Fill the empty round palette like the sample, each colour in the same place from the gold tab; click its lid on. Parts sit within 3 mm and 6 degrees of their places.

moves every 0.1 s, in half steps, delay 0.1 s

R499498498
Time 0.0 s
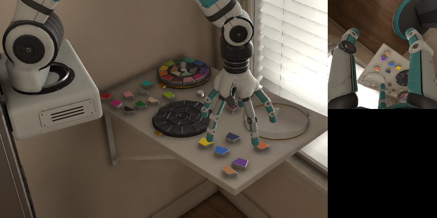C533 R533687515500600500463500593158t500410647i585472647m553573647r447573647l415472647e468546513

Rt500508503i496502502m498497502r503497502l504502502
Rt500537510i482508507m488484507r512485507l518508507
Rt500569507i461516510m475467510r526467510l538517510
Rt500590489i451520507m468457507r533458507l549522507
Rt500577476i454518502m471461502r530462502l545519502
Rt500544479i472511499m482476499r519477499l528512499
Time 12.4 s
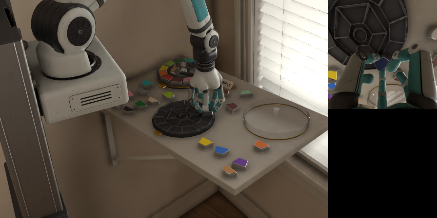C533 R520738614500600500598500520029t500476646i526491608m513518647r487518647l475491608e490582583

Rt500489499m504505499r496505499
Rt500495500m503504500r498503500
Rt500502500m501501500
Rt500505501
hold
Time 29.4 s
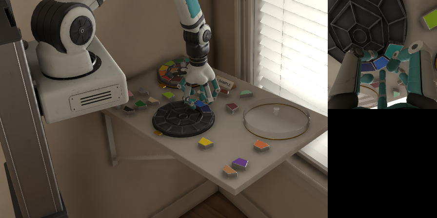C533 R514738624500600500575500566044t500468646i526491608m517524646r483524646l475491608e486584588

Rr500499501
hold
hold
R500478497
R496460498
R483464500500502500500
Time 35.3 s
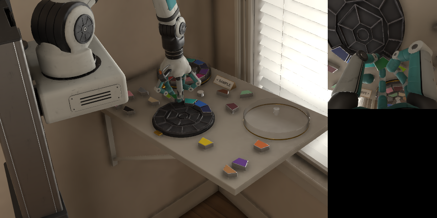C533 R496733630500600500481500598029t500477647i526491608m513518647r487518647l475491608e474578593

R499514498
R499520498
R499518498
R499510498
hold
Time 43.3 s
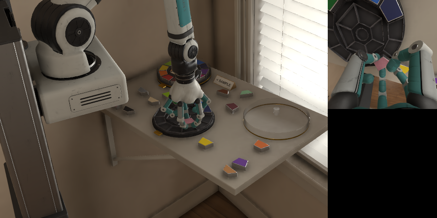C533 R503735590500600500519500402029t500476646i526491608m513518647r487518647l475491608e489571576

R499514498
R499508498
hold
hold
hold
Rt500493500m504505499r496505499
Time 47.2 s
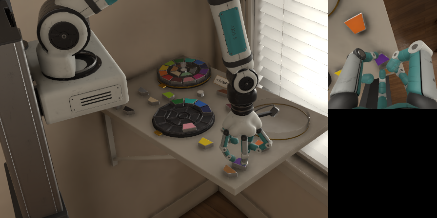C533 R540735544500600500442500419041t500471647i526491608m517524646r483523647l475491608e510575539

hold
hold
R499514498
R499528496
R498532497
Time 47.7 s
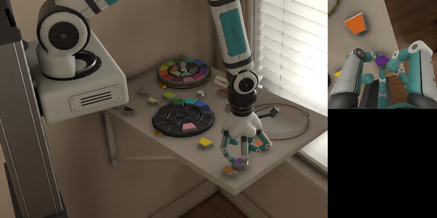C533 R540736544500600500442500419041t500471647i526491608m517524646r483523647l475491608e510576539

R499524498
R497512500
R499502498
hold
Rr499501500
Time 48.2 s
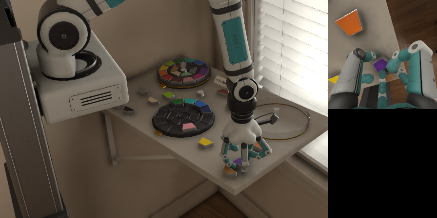C533 R540742544500600500442500419041t500471647i526491608m517524646r484523647l475491608e513581539

hold
Rt500506500m496494500r503495500
Rr504495500
Rt500505500
Rt500503500m499498500
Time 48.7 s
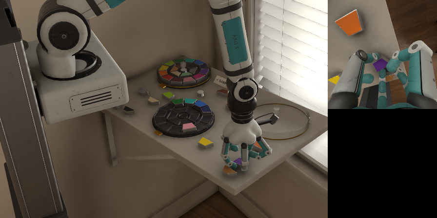C533 R540742544500600500442500419033t500476647i526491608m514520647r486520647l475491608e513581539

Rt500504499m498497500r502496499
Rt500505498m498496499r503495498
Rt500506497m497495498r504494497
Rt500507496m497494497r504493497
Rt500508496r504492496
Rt500509496m497493496
hold
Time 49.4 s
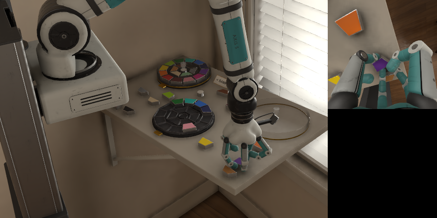C533 R540742544500600500442500419029t500477647i526491608m513518647r487518647l475491608e513581539

hold
R499478498
R498456501500498500500
R492450513500488500500
R487456529501472502500
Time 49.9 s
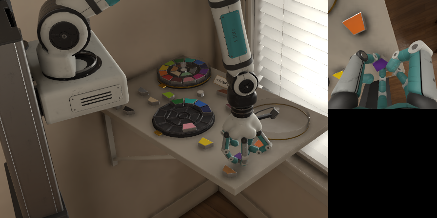C533 R540737544500600500442500418029t500477647i526491608m513518646r487518647l475491608e511577539

R480468554501452502500
R473480577500432500500
R464490593500416500500
R461496603500408500500
R461498606501404502500
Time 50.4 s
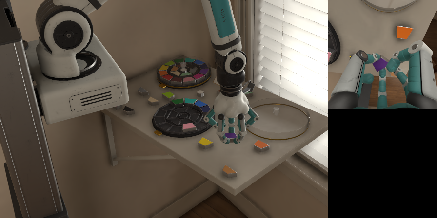C533 R533730564500600500499500400029t500477647i526491608m513518646r487518647l475491608e504571550

R459498607501404502500
R460498604503404500500
R460500601503406500500
R464502593501416502500
R470506581501428502500
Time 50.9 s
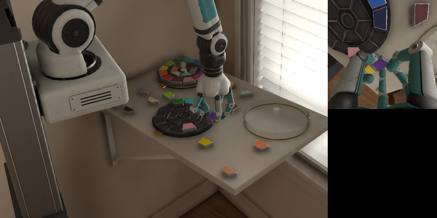C533 R524730590500600500572500430029t500477647i526491608m513518646r487518647l475491608e495572569

R478512558503448500500
R484518536502466499500
R492512516502484499500
R498502504
R500498497501500502500
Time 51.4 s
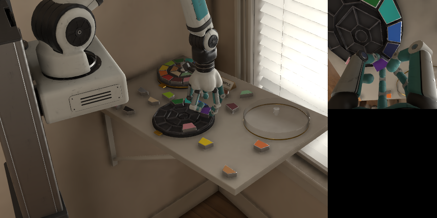C533 R519734605500600500595500467029t500477647i526491608m513518646r487518647l475491608e491576578

hold
hold
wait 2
R499496496
hold
hold
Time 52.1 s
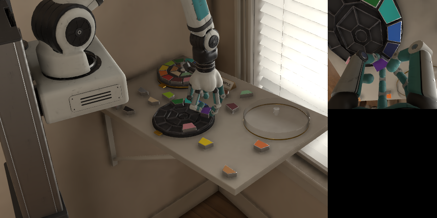C533 R519733605499600500595501467029t500477647i526491608m513518646r487518647l475491608e491576578

hold
R499508498
R499518496
R499520496
R499516498
hold
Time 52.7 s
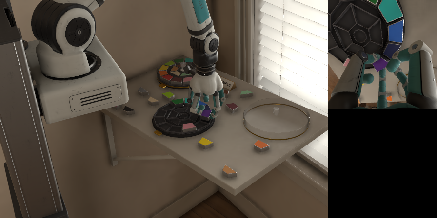C533 R519737604499600500595501467029t500477647i526491608m513518646r487518647l475491608e492579579

R499500498
hold
hold
Rt500490499m504505499r496505499
Rt500492498
Rt500492497
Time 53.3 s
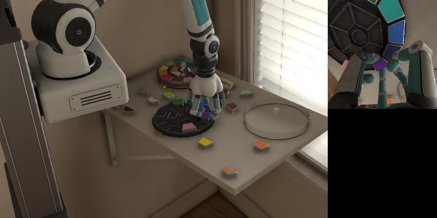C533 R519738604499600500595501467031t500475647i526491608m514518646r487518646l475491608e493580579

Rt500497500m503504501r497504501
Rt500501502m501502501r499502501
Rt500503502m500500501r500500501
hold
Rt500502500
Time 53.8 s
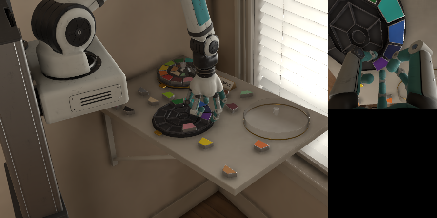C533 R519738604499600500595501467044t500469646i526491608m517524646r483524647l475491608e493580579

hold
hold
R500476497
R499458496499498498500
R498468484499488498500
R495488469500474500500
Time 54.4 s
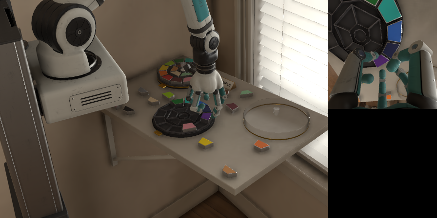C533 R519733604500600500595500468041t500471646i526491608m517523646r483523647l475491608e491576578

R496498451501452502500
R493498433500434500500
R491498420500424500500
R489498414500418500500
R490500418500420500500
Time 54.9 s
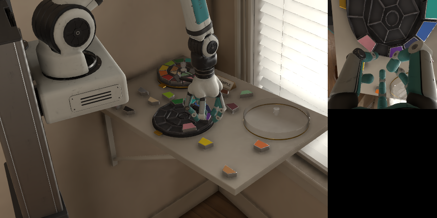C533 R517732590500600500599500515041t500471646i526491608m517523646r483523647l475491608e494572571

R490502426500428500500
R495508442500446500500
R496516461500462500500
R496514478500480500500
hold
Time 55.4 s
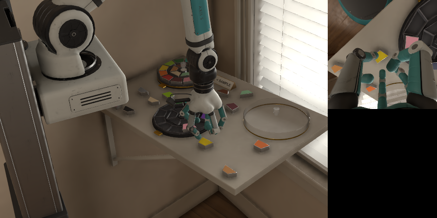C533 R516734574500600500576500565041t500471646i526491608m517523646r483523647l475491608e499572563

hold
hold
R499512498
R500526497
R499530496
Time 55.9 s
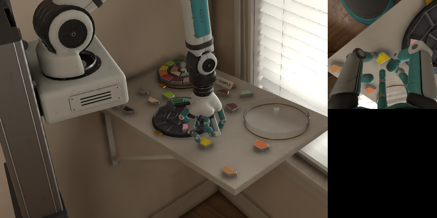C533 R515736572500600500573500569041t500471646i526491608m517523646r483523647l475491608e500573563

R499524498
R498514497
hold
hold
R499498498
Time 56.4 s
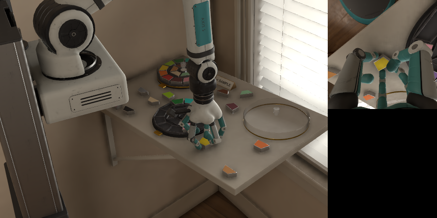C533 R515742572500600500573500569041t500471646i526491608m517523646r483523647l475491608e502578564

Rt500506500m496495500r503495500
R499498498
Rt500505500
Rt500503500
Rt500504500m498497500r502497499
Rt500506499m497496499r503496498
Rt500507498m497495499r504494498
Rt500507497m496494497r505493497
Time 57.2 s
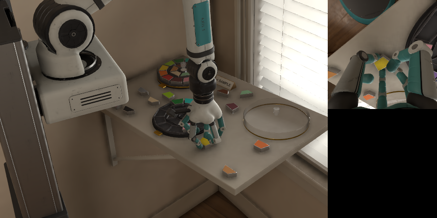C533 R515742572500600500573500569031t500476648i526491608m514519647r486519647l475491608e502578565

Rt500508496m497493496r505492497
Rt500508495r505492496
hold
hold
R499478498
R497456500500496500500
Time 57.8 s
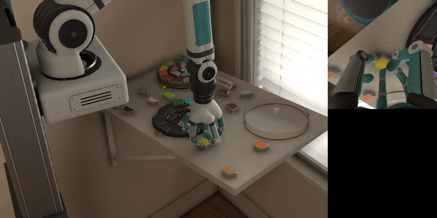C533 R515742572500600500573500569029t500477647i526491608m513518647r488518647l475491608e502578565

R490448507500484500500
R480454520500470500500
R467468539500446500500
R456480555500424500500
R444490566500408500500
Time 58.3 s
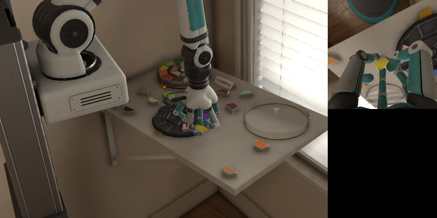C533 R511731577500600500554500584029t500477647i526491608m513518647r488518647l475491608e494568566

R437496573500398500500
R435498577500394500500
R437498576500396500500
R436498575501396502500
R436500575501398502500
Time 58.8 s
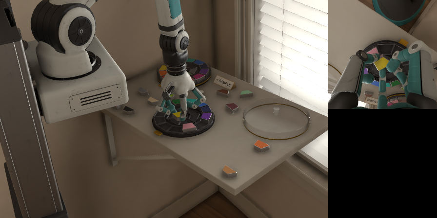C533 R495730598501600499464501593029t500477647i526491608m513518647r488518647l475491608e480568580

R442502570501406502500
R450506557501420502500
R464512542501442502500
R476516525502462499500
R488512511502482499500
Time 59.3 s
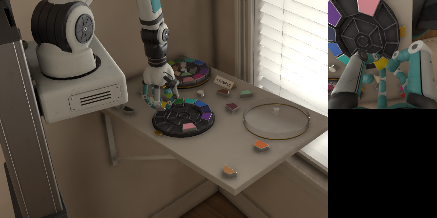C533 R481732615500600499408500540029t500477647i526491608m513518647r488518647l475491608e469571591

hold
R500498497501500502500
hold
hold
R499508498
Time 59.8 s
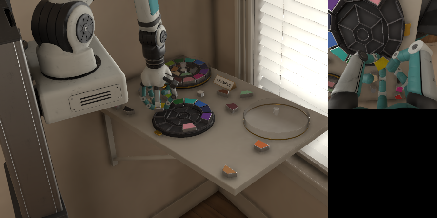C533 R480733617500600500405500532029t500477647i526491608m513518647r488518647l475491608e468572592

R499518498500502500500
R499520498
R498514497
R498506497
hold
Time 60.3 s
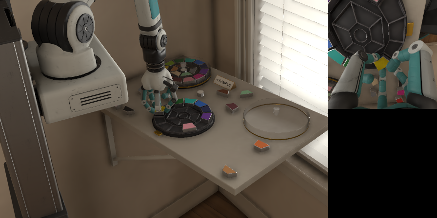C533 R480737617500600500406500533029t500477647i526491608m513518647r488518647l475491608e469576594

R500498497
hold
Rt500494500m504505500r496505500
Rt500491500m504505499
Rt500489499r496505499
Rt500496500m503504500r497504500
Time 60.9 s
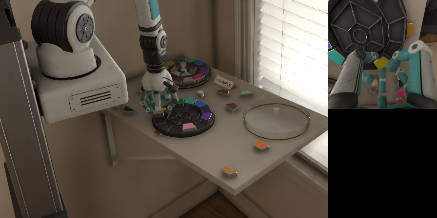C533 R480738617500600500406500533039t500470647i526491608m516521646r485522647l475491608e469576595

Rt500502500m501502501r499502500
Rt500505500m500500501r499500501
hold
Rt500502500r500499500
hold
hold
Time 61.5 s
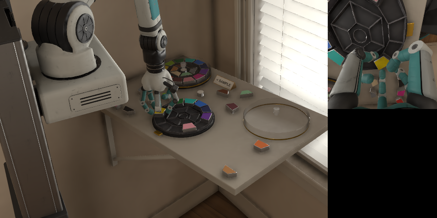C533 R480738617500600500406500533041t500471646i526491608m517523647r483523647l475491608e469576595

R499478498
R497458500
R485450506500496500500
R472458516500492500500
R451476531500488500500
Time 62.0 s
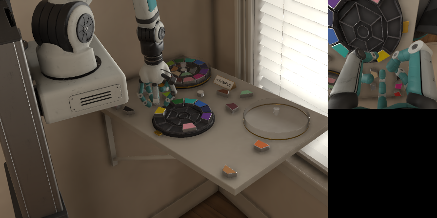C533 R478730618500600500405500531041t500472646i526491608m517523647r483523647l475491608e467570592

R432492545500484500500
R417498556500480500500
R408498560500478500500
R403498561500478500500
R405498563501480502500
